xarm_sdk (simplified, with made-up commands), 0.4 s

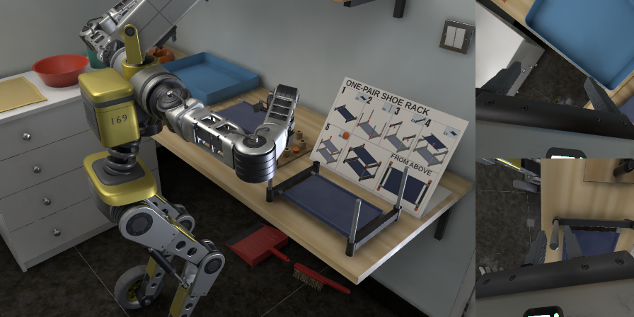R 288 -294 149, -7 16 -98, 91 42 0, 30. L 344 593 263, 18 23 -96, 55 -83 -10, 110. Base. Camera -345 -1169 859, 43 72 -55, 85 -52 -1
right.set_servo_cartesian([287.9, -294.3, 148.8, 179.9, -10.3, 114.5])
right.set_gripper_position(229)
left.set_servo_cartesian([343.8, 592.5, 262.5, -174.3, -16.3, 31.8])
left.set_gripper_position(850)
base.move(0.0, 0.0, 0.0)

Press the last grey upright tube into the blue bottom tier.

right.set_servo_cartesian([288.9, -293.7, 187.2, 179.9, -10.3, 114.5])
left.set_servo_cartesian([343.7, 592.6, 262.1, -174.3, -16.3, 31.8])
